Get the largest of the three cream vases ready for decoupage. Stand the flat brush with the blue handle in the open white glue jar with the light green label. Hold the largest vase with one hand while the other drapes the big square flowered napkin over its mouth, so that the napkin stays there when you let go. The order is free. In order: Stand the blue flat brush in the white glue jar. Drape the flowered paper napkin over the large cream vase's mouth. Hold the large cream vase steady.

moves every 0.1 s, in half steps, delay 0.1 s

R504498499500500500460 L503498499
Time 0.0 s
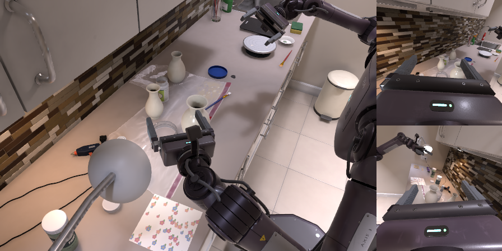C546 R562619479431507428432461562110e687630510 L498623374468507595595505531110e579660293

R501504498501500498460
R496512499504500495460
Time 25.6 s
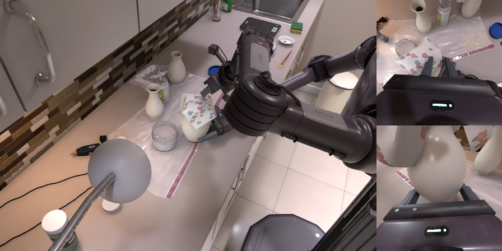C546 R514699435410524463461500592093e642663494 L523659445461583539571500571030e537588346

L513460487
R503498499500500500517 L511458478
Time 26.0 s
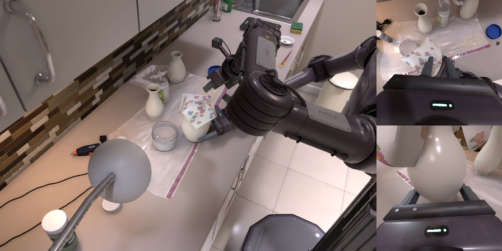C546 R514699435410524462461500592093e642663494 L525652442461583539571500570030e538584343

R503498499 L503478419e509498421
L502482404500500500540e514506404
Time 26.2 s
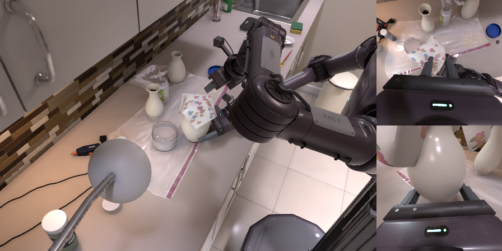C546 R514699435410524462461500592093e642663494 L525648436460583539571500571030e539584337

L501484399e520514399
R506498500 L502484404
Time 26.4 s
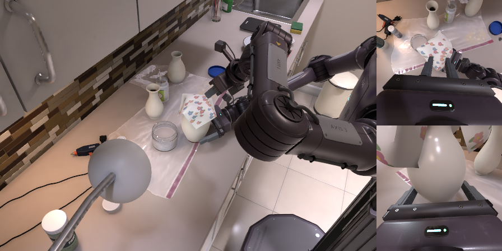C546 R514699435410524462461500592110e642663494 L525646425460583540571500570030e540584326

R515496505 L501486412
R526492510 L502488427
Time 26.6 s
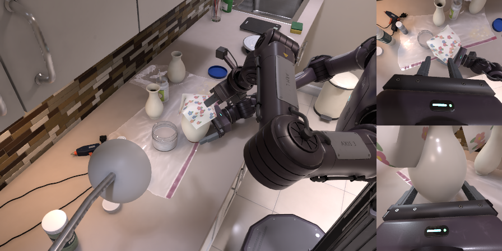C546 R514699435410524462461500592110e643663494 L525645414460583540571500571049e543586314

R541488517 L503490451
R551484523 L504496474
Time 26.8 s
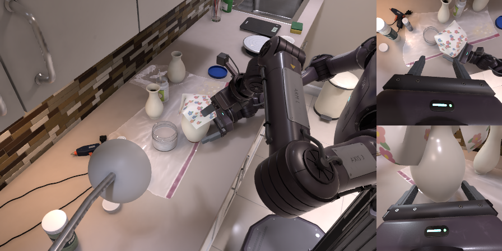C546 R517698436410524463461500592110e645663495 L525644406461583540571500570070e547589306

R555482524 L502498492
R557478525
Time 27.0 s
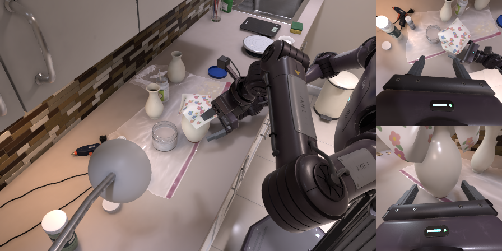C546 R522696438410524463462500592110e650661498 L525643402461583540571500570070e548590302

R565472527
R569464528 L504498499
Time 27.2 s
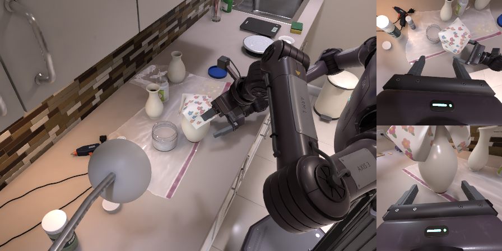C546 R528694441410524463462500592110e656658501 L525643402461583540571500571070e548590302

R567464526
R558468521
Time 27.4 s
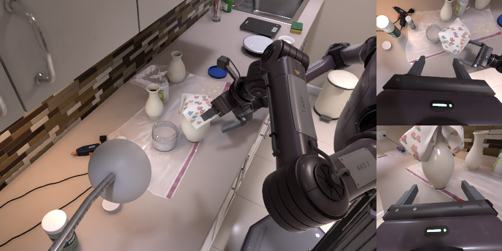C546 R536690444410524463462500592110e663653505 L525643402461583539571500571070e548590302

R539478515
R520488509
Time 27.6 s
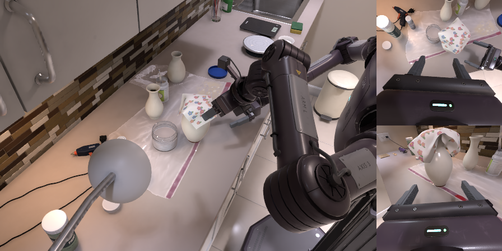C546 R543687447410524463462500592110e669648507 L526643402461583539571500571070e548590302

R508494502
hold
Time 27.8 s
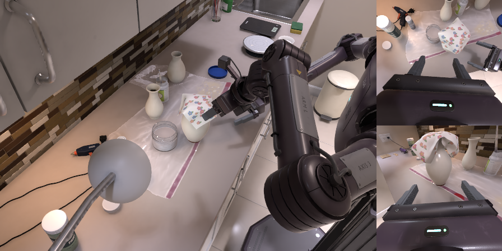C546 R545685448410524463462500592110e671646508 L526643402461583539571500571070e548590302

hold
hold
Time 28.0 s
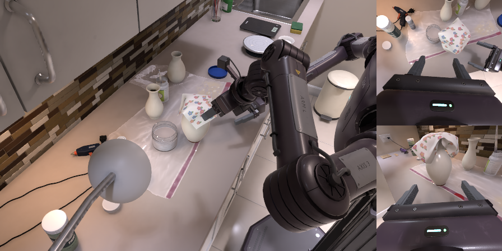C546 R545685448410524462461501592110e671646508 L525643402461583539571500571070e548590302

L503498499
hold
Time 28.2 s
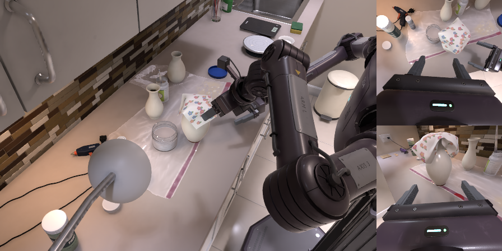C546 R545685448410524462461500592110e671646508 L525643402461583539571500571070e548590302

L501498498
R501502498 L501498498
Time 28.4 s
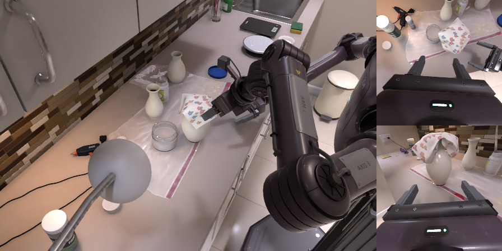C546 R545685448410524462461500592110e671646508 L525643402461583539571500571070e548590302

hold
hold
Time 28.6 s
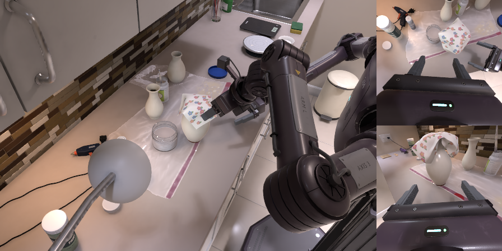C546 R545685448410524463461500592110e671646508 L525643402461583539571500571070e548590302

hold
hold
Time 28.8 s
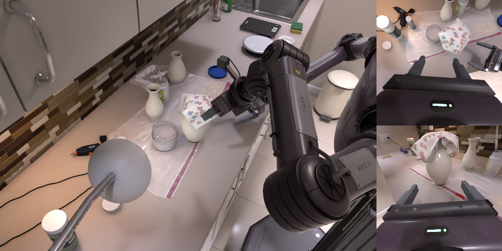C546 R545686448410524462461500592110e671646508 L525643402461583539571500571070e548590302

hold
R502498501
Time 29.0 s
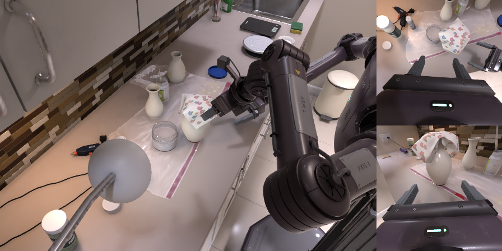C546 R545686448410524462461500592110e671646508 L525643402461583539571500571070e548590302

hold
hold
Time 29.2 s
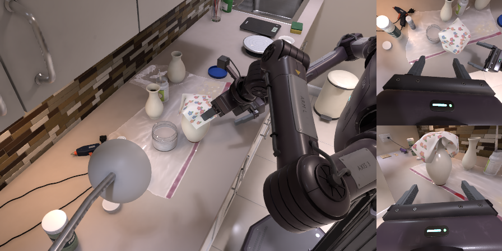C546 R545686448410524462461500592110e671646508 L525643402461583539571500571070e548590302

R503498499
hold
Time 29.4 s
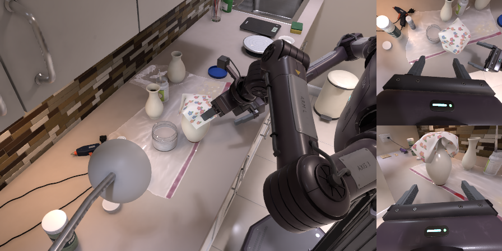C546 R545686448410524462461500592110e671646508 L525643402461583539571500571070e548590302

hold
hold
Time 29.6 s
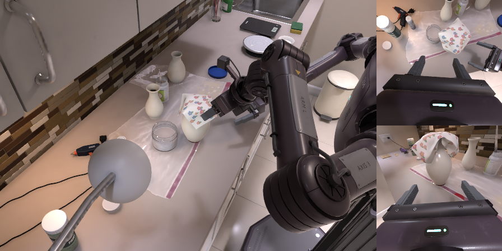C546 R545685448410524462461500592110e671646508 L525643402461583539571500571070e548590302

hold
hold
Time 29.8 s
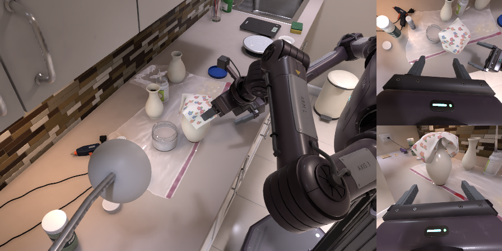C546 R545685448410524462461500592110e671646508 L525643402461583539571500571070e548590302

hold
hold
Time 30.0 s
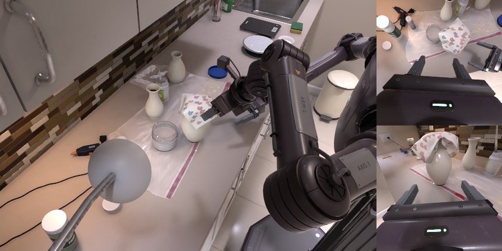C546 R545685448410524462461500592110e671646508 L525643402461583539571500571070e548590302

done
